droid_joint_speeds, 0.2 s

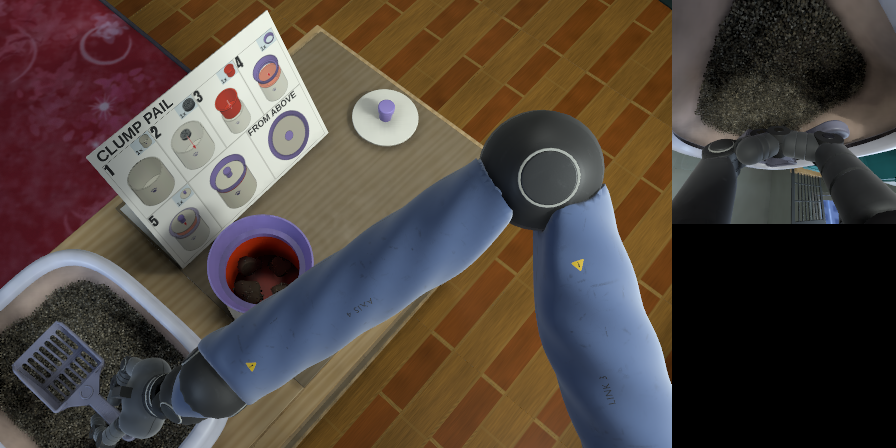R joints 124 18 -121 115 -35 -11 52, 780 149 148, 46 44 -77, -70 72 -1, 0, tips 0 -3 165, 15 -26 117, -15 32 178. Torso joints 532. Base. Camera 444 -28 1173, 30 -26 -92, -65 -76 0

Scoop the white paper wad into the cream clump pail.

[0.00, 0.00, 0.00, 0.00, 0.00, 0.00, 0.00, 1.00, 0.000, 0.000, 0.000, 0.000, 0.000, 0.000, 0.000, 0.000, 0.000, 0.000, 0.000, 0.000, 0.00]
